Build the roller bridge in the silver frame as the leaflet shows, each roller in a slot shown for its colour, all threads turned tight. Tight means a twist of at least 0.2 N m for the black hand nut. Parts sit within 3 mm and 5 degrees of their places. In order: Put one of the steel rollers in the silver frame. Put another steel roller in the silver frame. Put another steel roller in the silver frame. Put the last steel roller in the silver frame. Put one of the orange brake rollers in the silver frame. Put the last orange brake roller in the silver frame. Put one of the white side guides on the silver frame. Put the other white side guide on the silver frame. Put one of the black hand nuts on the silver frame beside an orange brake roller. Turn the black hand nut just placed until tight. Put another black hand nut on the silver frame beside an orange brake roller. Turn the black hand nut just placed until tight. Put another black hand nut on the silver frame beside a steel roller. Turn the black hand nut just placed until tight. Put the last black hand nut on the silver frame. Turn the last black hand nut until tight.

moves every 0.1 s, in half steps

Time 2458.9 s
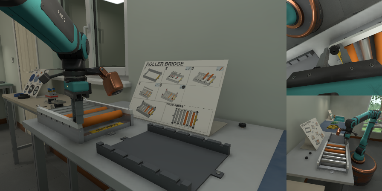C510 R445547394500600500435500576033

R499498498500364500500
R501498498500364500500
R501498498500366500500
R501498498500366500500
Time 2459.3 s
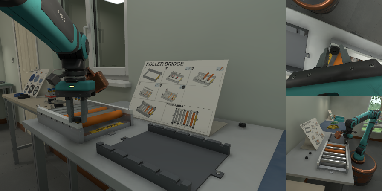C510 R446547394501600500400501505033

R499498498500364500500
R499498498500364500500
R501498498500364500500
R501496498500364500500
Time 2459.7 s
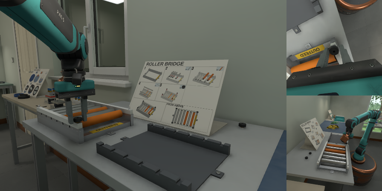C510 R445547394501600500428501431033

R501496498500364500500
R501498498498364499500
R501498498498366499500
R500498500498366499500
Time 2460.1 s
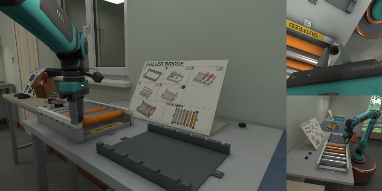C510 R445546394501600500501500400033

R500498500498364499500
R501498498498364499500
R501498498498364499500
R499498498498364499500
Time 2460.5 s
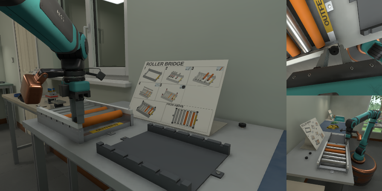C510 R445546394501600501573500432033

R499498498498366499500
R499498498498398499500
R501498498500442500467
hold
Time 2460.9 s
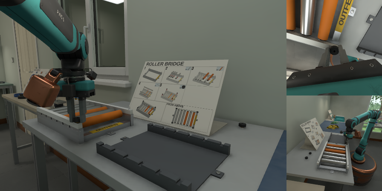C510 R445546394501600501598500481025

R501498498500496500500
hold
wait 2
R501498498500544500500
R501498498500590500500
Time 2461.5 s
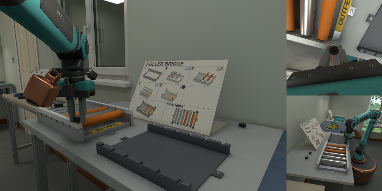C510 R445546394501600501596500471025

R501498498500500500500
hold
hold
hold
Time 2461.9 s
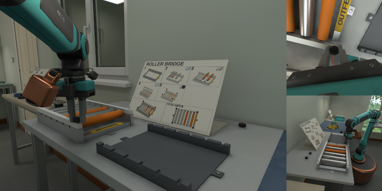C510 R445546394500600501597500477025

hold
R501498498500500500500
R501498498500508500500
R501498498500516500500
R501498498500522500500
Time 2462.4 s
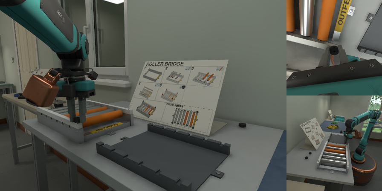C510 R445546394500600501597500475025

R501498498500524500500
R501498498500524500500
R501498498500524500500
R501498498500518500500
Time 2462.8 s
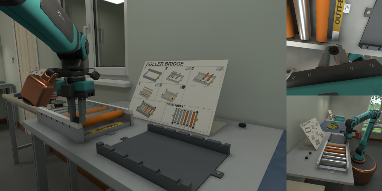C510 R445546394500600500593500462025

hold
hold
hold
R501498498500508500500
